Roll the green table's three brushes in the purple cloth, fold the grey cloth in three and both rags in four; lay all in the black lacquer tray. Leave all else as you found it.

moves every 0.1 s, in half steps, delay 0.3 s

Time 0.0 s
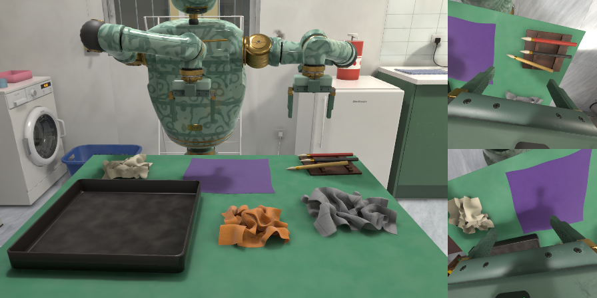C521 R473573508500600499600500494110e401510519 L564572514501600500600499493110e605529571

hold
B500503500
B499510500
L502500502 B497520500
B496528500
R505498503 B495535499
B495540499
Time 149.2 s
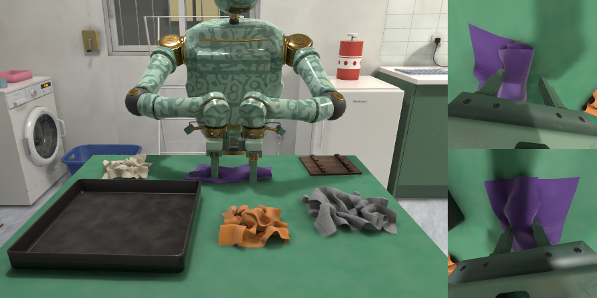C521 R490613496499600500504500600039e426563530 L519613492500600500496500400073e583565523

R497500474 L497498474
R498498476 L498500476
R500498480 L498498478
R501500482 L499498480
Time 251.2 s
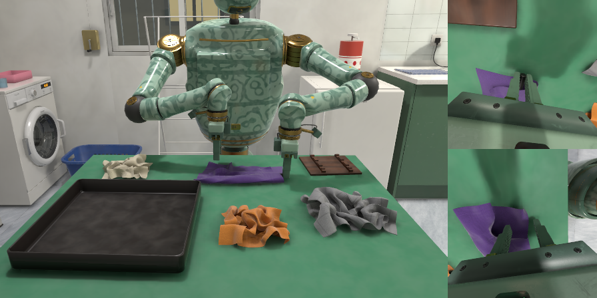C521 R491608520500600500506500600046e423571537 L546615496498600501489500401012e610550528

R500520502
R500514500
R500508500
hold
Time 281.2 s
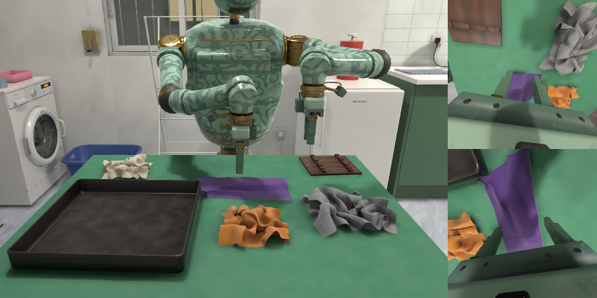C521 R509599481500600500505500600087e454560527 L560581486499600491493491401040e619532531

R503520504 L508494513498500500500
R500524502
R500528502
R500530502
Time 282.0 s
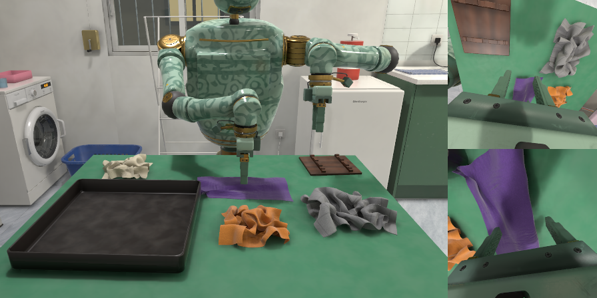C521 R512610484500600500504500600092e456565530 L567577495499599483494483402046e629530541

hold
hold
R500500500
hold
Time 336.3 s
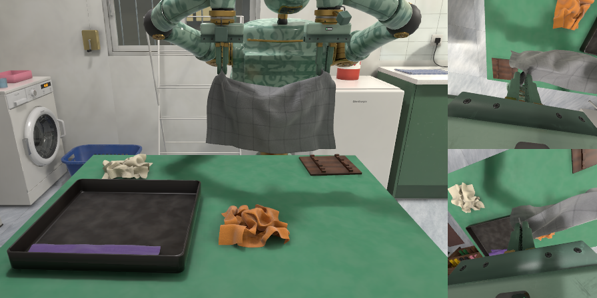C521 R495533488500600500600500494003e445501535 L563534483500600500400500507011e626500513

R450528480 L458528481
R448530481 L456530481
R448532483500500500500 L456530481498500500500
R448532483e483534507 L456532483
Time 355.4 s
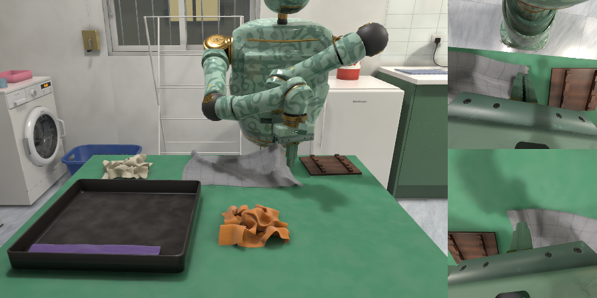C521 R547601485500600500404500470000e490566525 L542600534503597522599500484002e603513509

R487486498500508500500 L498486498496504501500
R485482497500510500500 L498482498
R492488499 L498490500498502500500
R498498500
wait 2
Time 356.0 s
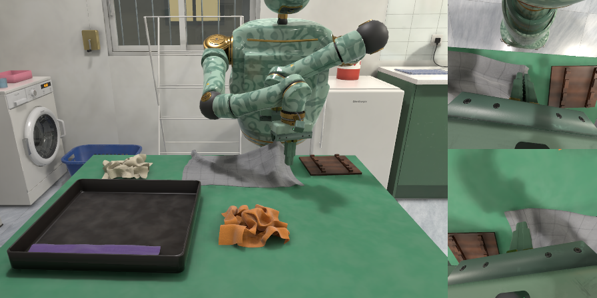C521 R545599484500600500403500474000e488564524 L542598534503598520598501483002e602511509

hold
R507506505500496500512
R516516507500490500524
R522522508500488500500
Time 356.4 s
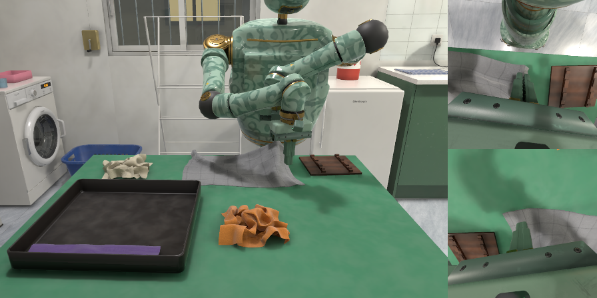C521 R545599484500600500403500475000e487564524 L542598534503598520598501482002e602511509

R524524510500486500511
R524526510500486500500
R524528510500486500513
R519526507500488500500
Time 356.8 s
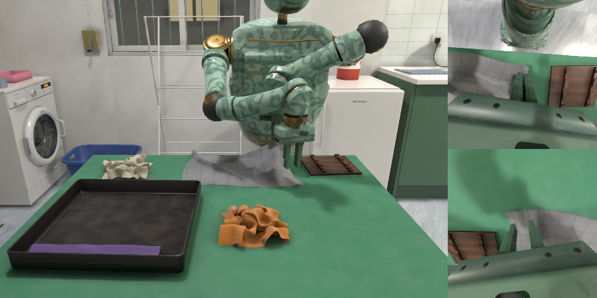C521 R548602485500600500405500468035e490566525 L542598534503598520598501482002e602511509

R511526506
R505524503498498498500
R500526502
R500526500500498500500
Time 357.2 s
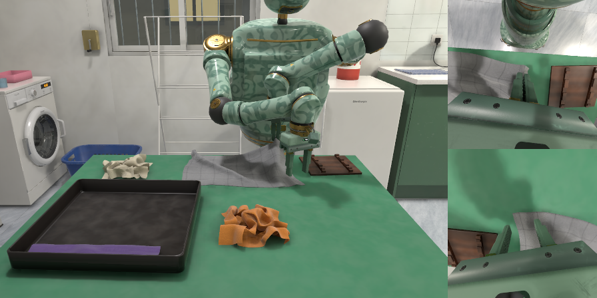C521 R553609487500600501409500459048e495570528 L542598534503598520598501482002e602511509

R500524502
R500518502
R500512500498502500494
hold
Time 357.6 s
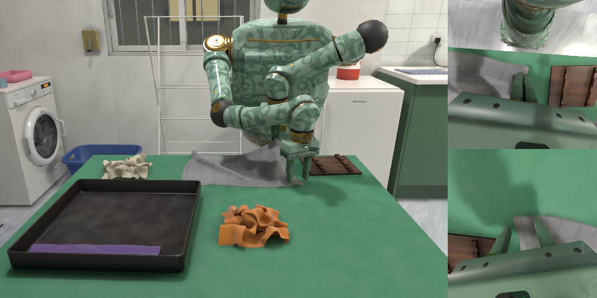C521 R553615487500600500409500458048e496573530 L542598534503598520598501482002e602511509

R503506504502500500493
R507506505
R509504506502500498492
R512504508
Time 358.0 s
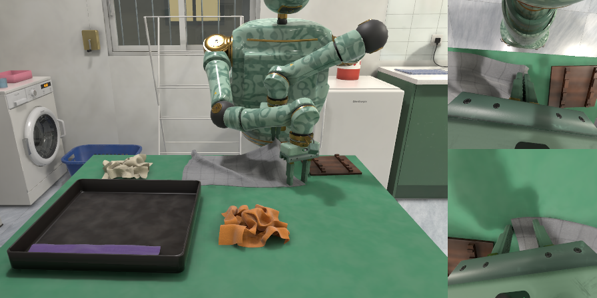C521 R553616487499600499409499459038e496574531 L542598534503598520598501482002e602511509

R512506508502500498493
R514506510
R516506509502498498492
R516506509
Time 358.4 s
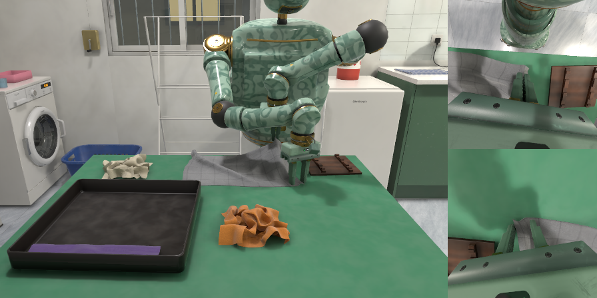C521 R553616487499600499409499459026e497574531 L542598534503598520598501482002e602511509

R514506510502500498492
R514506510
R514506510503500495494
R512506508
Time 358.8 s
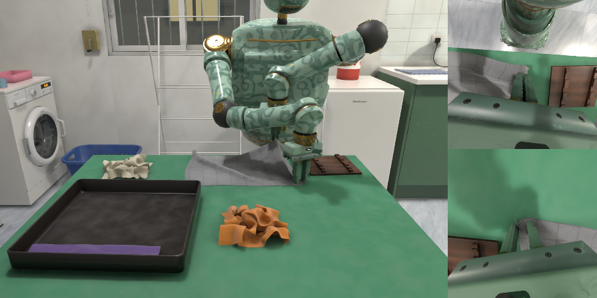C521 R555616488499600499409498458015e498574531 L542598534503598520598501482002e602511509

R512506508502500498494
R512506508502500498494
hold
hold
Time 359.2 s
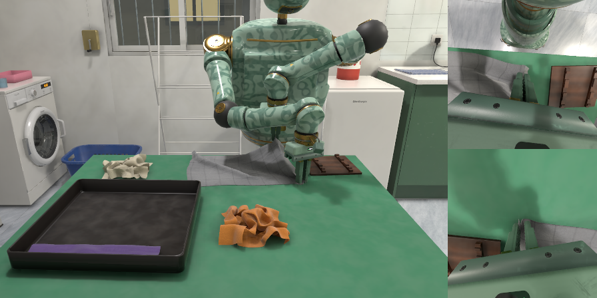C521 R557616489499600499409499458004e499574531 L542598534503598520598501482002e602511509

hold
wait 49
R500490502502504498500
R496472499502506498500
R489456494500508500500e492486489
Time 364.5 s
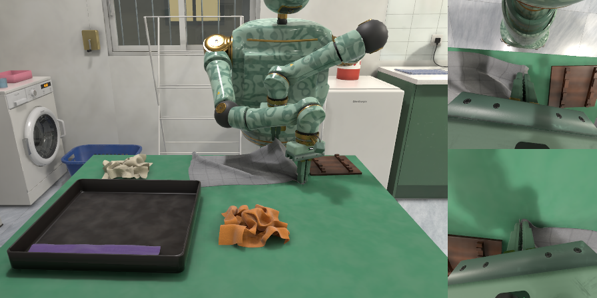C521 R557616489499600499409499458004e500574531 L542598534503598520598501482002e602511509

R484450493500510500500
R486458492500510500500
R489466494500508500500
R493480497
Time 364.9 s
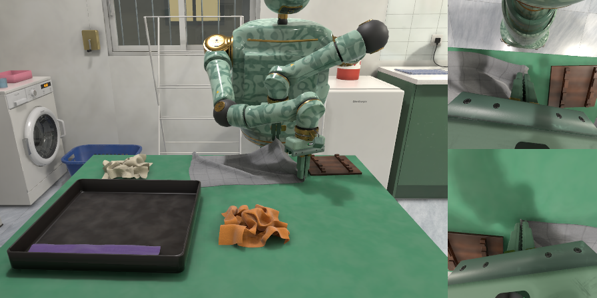C521 R556611488500600500408500462003e498572529 L542598534503598520598501482002e603511509

hold
hold
hold
R500500502
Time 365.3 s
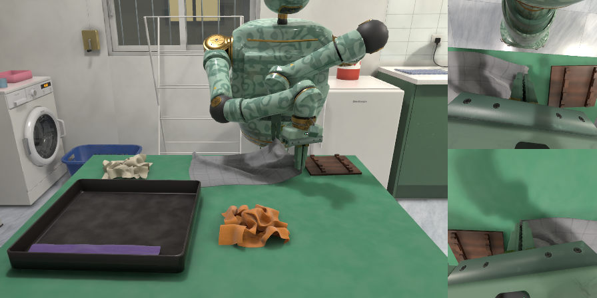C521 R554603487500600499406500467003e496568527 L542598534503598520598501482002e602511509

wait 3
R489488498500506500500 L500490500498502500500
R477476494500512500500 L498482498494506501500
R470466491500516500500e464462478 L497478496492508503500
R466460490502518502500 L497474496492508503500
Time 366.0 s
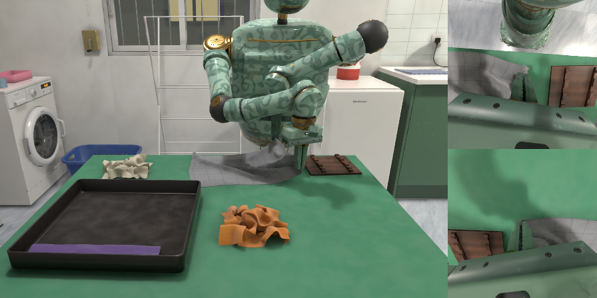C521 R553603487500600500405500468003e496568527 L542597534503598520598501482002e602511509

R463454488502518502500 L497470496492508501500
R459452489502520500500 L497468496490510502500
R457450487500522500500 L497466496490510504500
R457448487500522502500 L497466494490510504500
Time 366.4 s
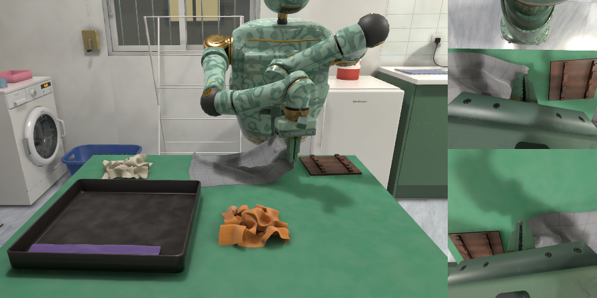C521 R547595485500600500402500480003e489561523 L541592533502599514597502476002e603506510

R457448489500524502500 L499464494490512502500
R456450492500524500500 L499464494490512502500
R456452493500524498500 L499464494490514502500
R459454497500524498500 L499464492490514500500
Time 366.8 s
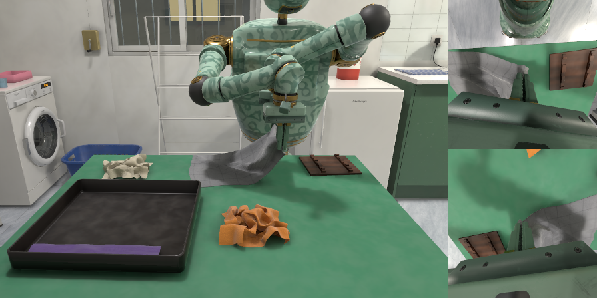C521 R537584482499600500400499496003e480551520 L541585532501600507595502469002e604500512

R461456499498524498500 L498464490491514497500
R462458501498524498500 L500464488493516497500
R460458501497526494500 L500464488493518495500
R460458501497526492500e456482514 L502462486492520491500
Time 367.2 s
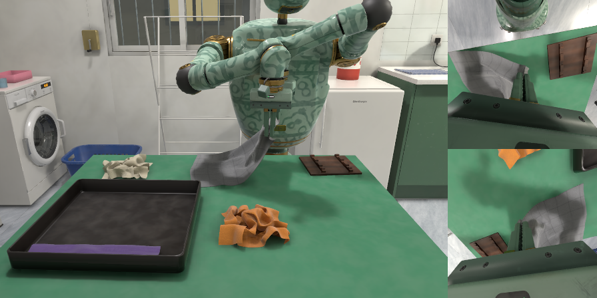C521 R528574481501600499401501514003e471542519 L541577530500600499591500459002e605494514

R460460501496526490500 L501460484494522489500
R460462501494526491500 L503460481494522489500
R462460503494528489500 L504460479494524487500
R460460503494530489500 L502458477493526485500
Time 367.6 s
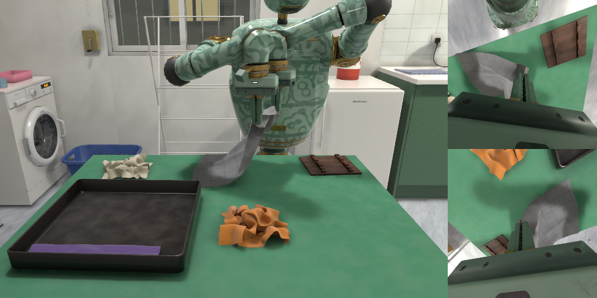C521 R519565481505600496406506533003e461536521 L541569526504600494584493446002e605490517

R462460503494528489500 L502460477494524487500
R464460502492528487500 L504460475492524487500
R468462502492528489500 L504460475492524487500
R470464503492528489500 L502460475492524487500
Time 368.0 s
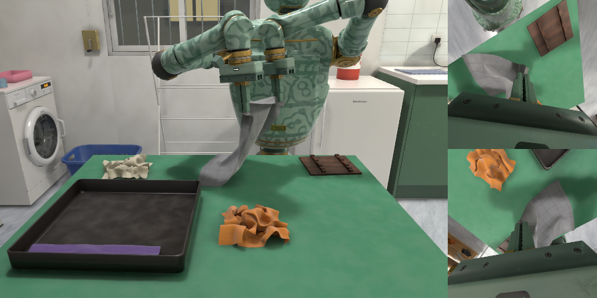C521 R510556481512599489416516552003e451532526 L541560522512599488571483432002e603485519

R474464503492526489500 L502462475492524489500
R476462502492526491500 L502462475490522492500
R480462501493526493500 L501462473491522494500
R480462503491528494500 L501462473489522496500
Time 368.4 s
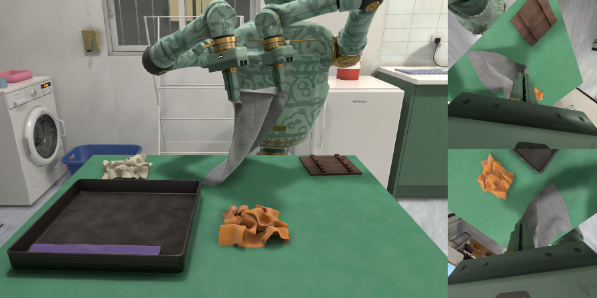C521 R503548482518596480431527567003e443529531 L542551516518596480556473421002e602482522

R483462507489528494500 L503460469487524496500
R483460509487528494500 L500460467485524497500e516502497
R483460509485530495500 L500460465483524497500
R484460511485530495500 L500460465483524497500
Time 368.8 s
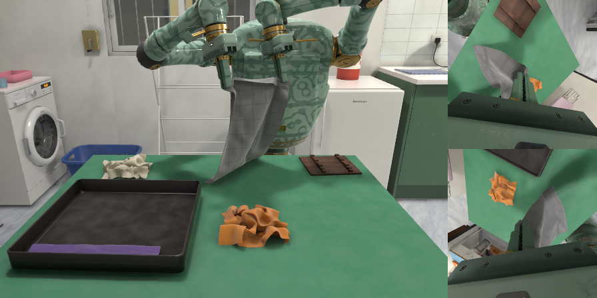C521 R498540482518593469448536578003e438525535 L542543510518593469540465416002e603480523

R486460511483530495500 L500460464484524499500
R488460512483528495500 L500460464482524499500
R488462512485528497500e490480514 L502464465481522497500
R488464512485528497500 L500464465483522497500
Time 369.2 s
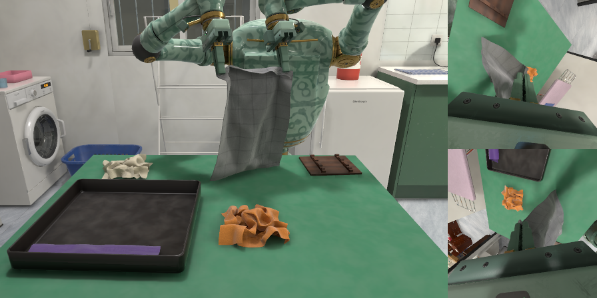C521 R495531484514588455469547583003e433520540 L542534502513589456523454414002e606480523

R488466512485526497500 L500466467484522499500
R490468512485524497500 L501468469484520501500
R492470512487520498500 L499472474486516500500
R492474510489518498500 L500476476488514500500
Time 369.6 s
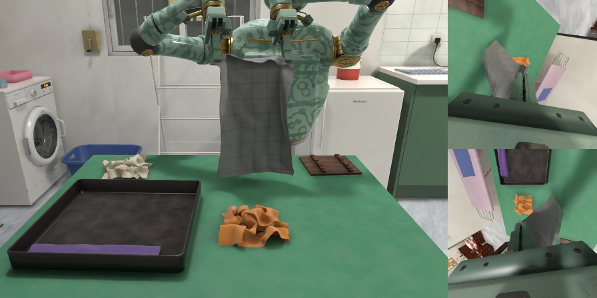C521 R492523487506582442488558581003e431515543 L542526494505582443508443418002e610481522

R493480507491516497500 L499480480490512500500
R495484505494512499500 L500484486492510499500
L501490492
L502496498498502500500
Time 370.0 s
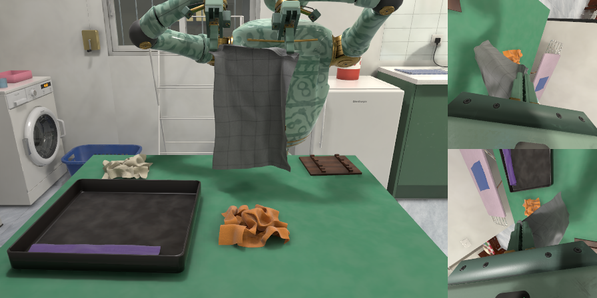C521 R490517489498576435502565576003e430509546 L542520488498576435498435424002e614484520

R500498502500500500500
R500498502 L500500502
hold
hold
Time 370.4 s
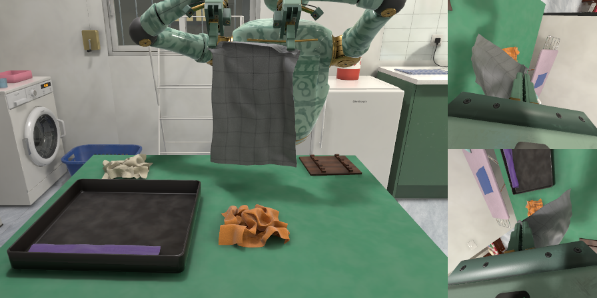C521 R489516489496575434505567574003e431507547 L542518486495574433495433426002e616486519

hold
hold
hold
hold
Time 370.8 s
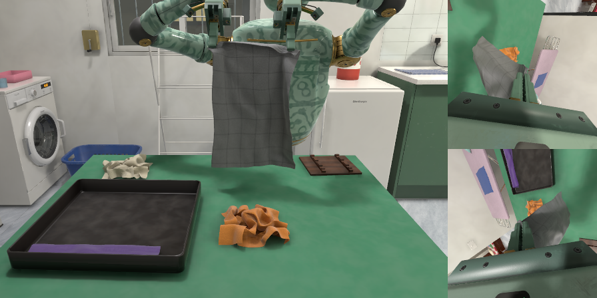C521 R489516490496575433505567574003e431507547 L542519486495574433495433426002e616486519

hold
hold
hold
hold
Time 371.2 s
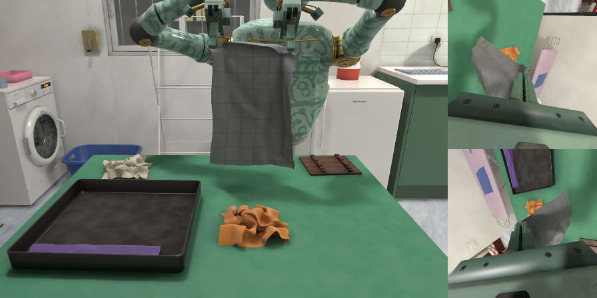C521 R489516490496575433505567574003e431507547 L542519486495574433495433426002e616486519

hold
hold
hold
hold
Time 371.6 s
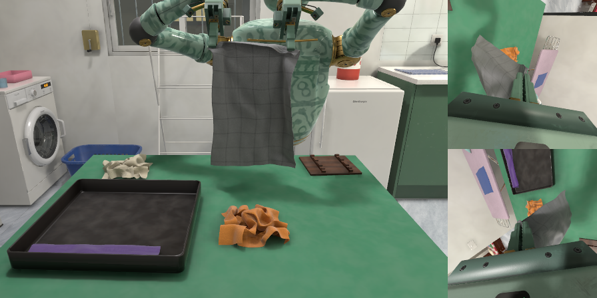C521 R489516490496575433505567574003e431507547 L542519486495574433495433426002e616486519

hold
hold
hold
hold
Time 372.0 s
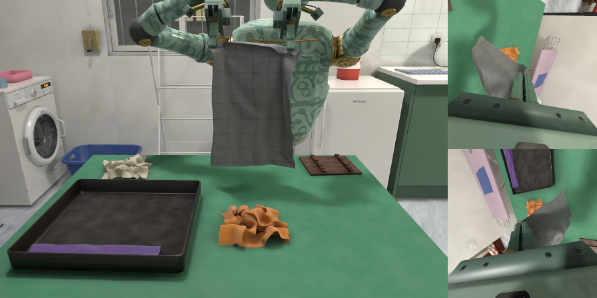C521 R489516490496575433505567574003e431507547 L542519486495574433495433426002e616486519

hold
R505494495496500499500 L503492495496500499500
R508490490490500500500 L508486490492500499500
R512486486488500502500 L514484485488500502500
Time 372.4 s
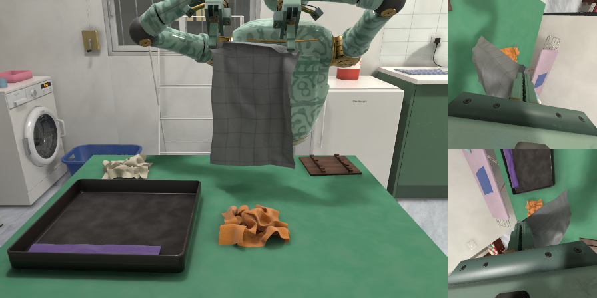C521 R489516490496575433505567574003e431507547 L542519486495574433495433426002e616486519

R515482483486500500500 L515482483486500502500e515510495
R517480479486500500500 L517480481486500500500
R517482479486500500500 L515478479484500501500
R517482481484500501500 L515478481484500501500
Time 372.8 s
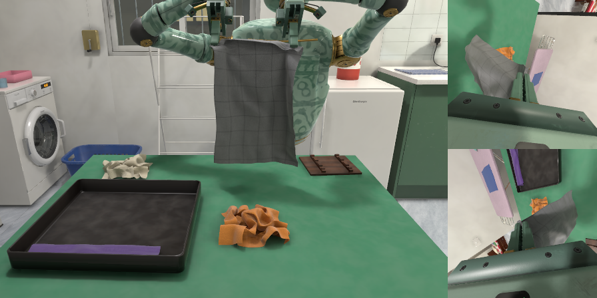C521 R491513487495570429504572570003e432508545 L544516483495570428495428431002e617486519

R513482483486500500500 L515480483486500500500
R512486488488500502500 L512484486488500500500
R508490490490500502500 L508488490492500499500
R503494495 L505494495496500501500
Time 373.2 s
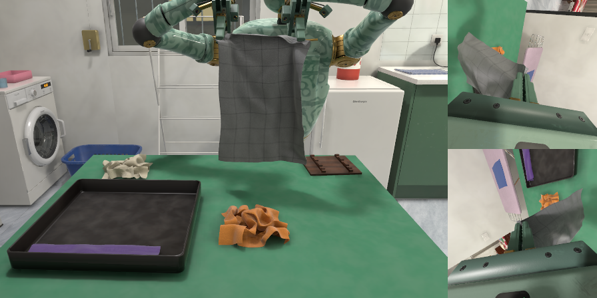C521 R495510482495562421504579561003e434508542 L547511479495561421496421439002e621487518

hold
L500498502
hold
hold
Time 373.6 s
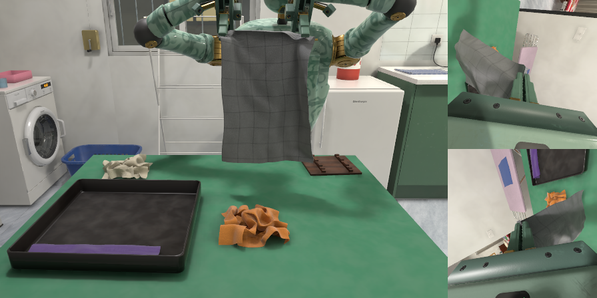C521 R496508480495557418504582557003e436508540 L549510477494557418496418443002e623488518

hold
B500499500
B500495500
B500488500
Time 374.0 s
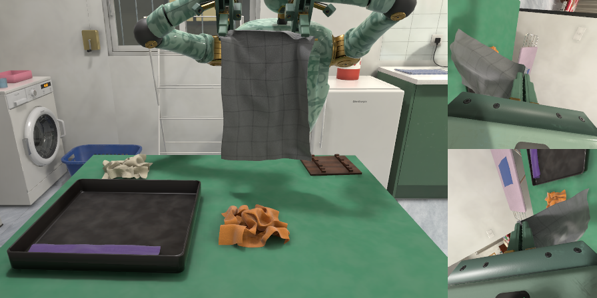C521 R496508480495557418504582557003e436508540 L549509477494557418496418443002e623488518

B500480500
B500473500
B500466500
B500460500
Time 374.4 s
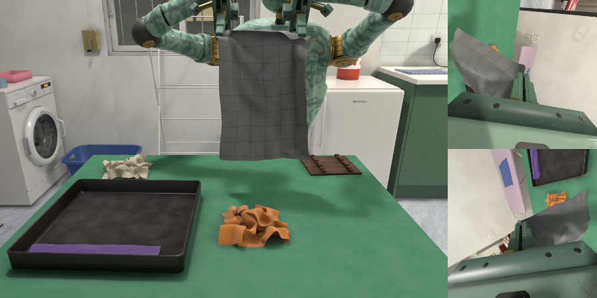C521 R493508481494557418503582557003e433508540 L546509477494557418496418443002e620488519

B500454500
B500451500
B500447500
B500445500
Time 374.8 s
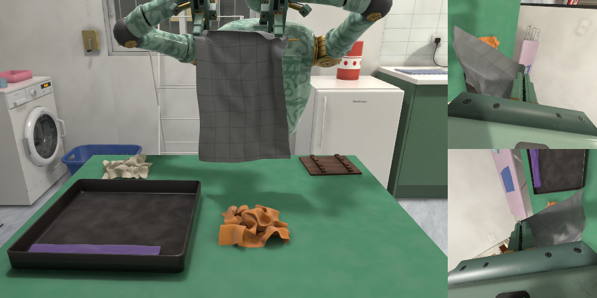C521 R477508482495557418503582557003e419508541 L529509478494557418496418443002e606488520

B500443500
B500444500
B500444501
B500446500
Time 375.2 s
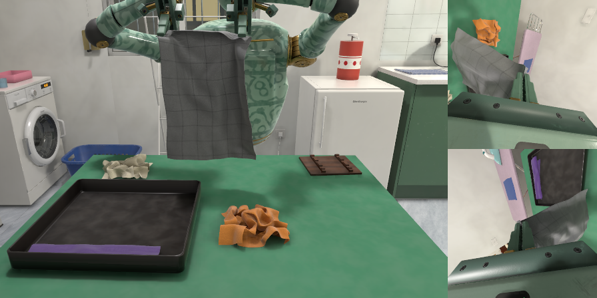C521 R453508483495557418504582557003e396508543 L506509480494557418496418443002e583488521

B500449500
B500454500
B500459500
B500465500
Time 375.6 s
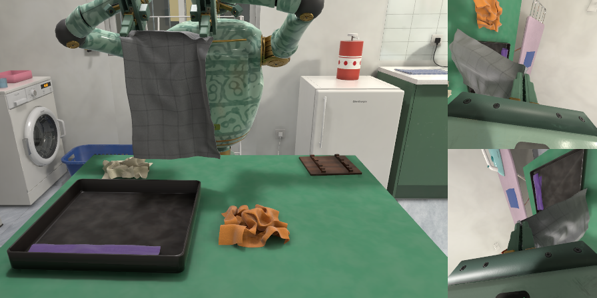C521 R429508485495557418504582557003e372508544 L481509481494557418496418443002e559488523

B500470500
B500478500
B500486500
B500494500
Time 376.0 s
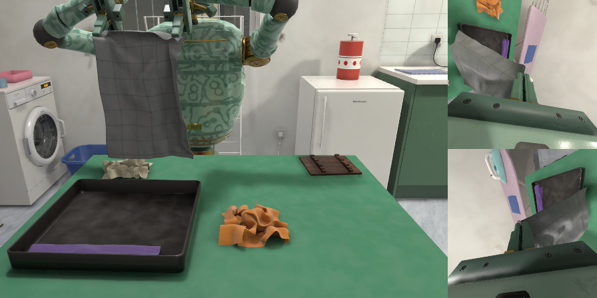C521 R412508486495557418504582557003e353508546 L464509483494557418496418443002e540488524

hold
hold
hold
hold
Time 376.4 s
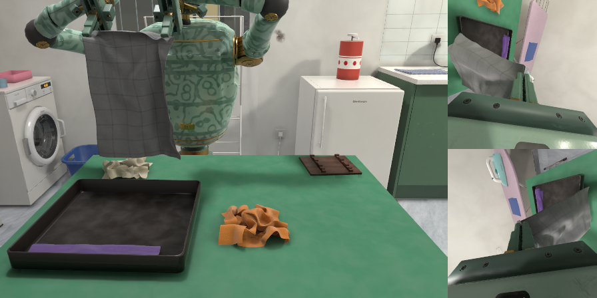C521 R407508486495557418503582557003e347508546 L459509483494557418496418443002e534488525

hold
hold
hold
hold
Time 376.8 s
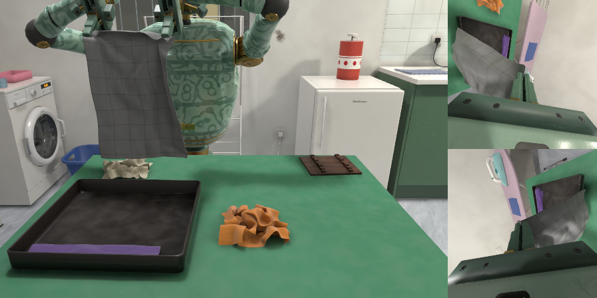C521 R407508486495557418503582557003e347508546 L459509483494557418496418443002e534488525

hold
hold
hold
hold
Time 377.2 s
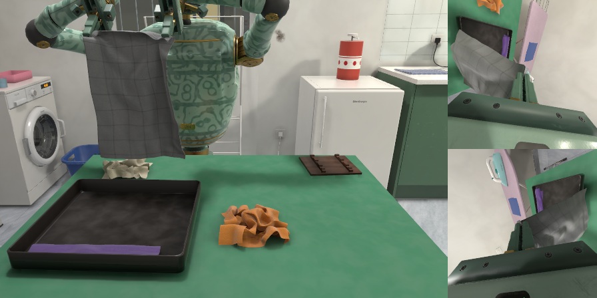C521 R407508486495557418503582557003e347508546 L459509483494557418496418443002e534488525

hold
hold
hold
hold
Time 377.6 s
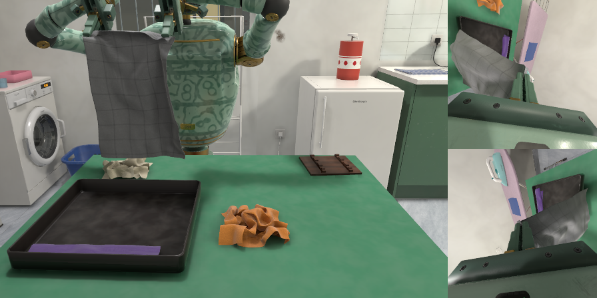C521 R407508486495557418503582557003e347508546 L459509483494557418496418443002e534488525

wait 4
R500500488498500500500 L500500490498500500500
R499500474 L500500476
R502502465496498501500 L502502465496498501500
R501502459 L501500459494498501500
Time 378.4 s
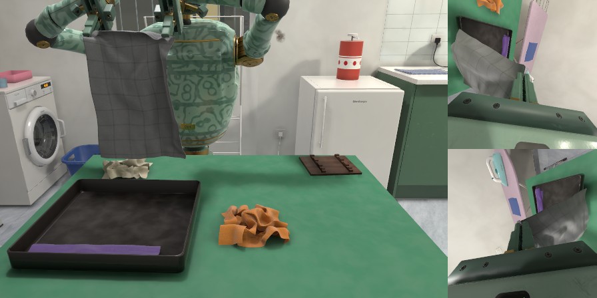C521 R407508486495557418503582557003e347508546 L459509483494557418496418443002e534488525

R500500455494500499500 L501500457494500501500
R500500453494500499500 L500500455494500499500
R500502451494498501500 L502502453494498499500
R501502449494498501500 L500502451494498501500
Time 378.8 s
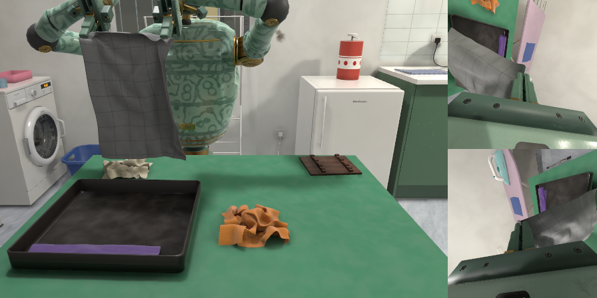C521 R407508479495556417503583556003e349512543 L460510476495555417497417445002e533492522

R500502451494500499500 L500502451494500501500
R500502453492500499500 L500502453494500501500
R498500456 L499500458494500501500
R499502458494498501500 L497502460494500501500
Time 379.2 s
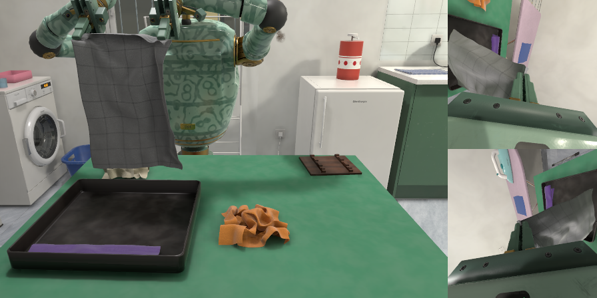C521 R407509468496553415502585552003e352516539 L459510465496552415497415448002e532497520

R499502462 L497504462494500501500
R498506464494500499500 L498506464494500501500
R498508464 L498506466
R498510464496500501500 L498510464496500499500
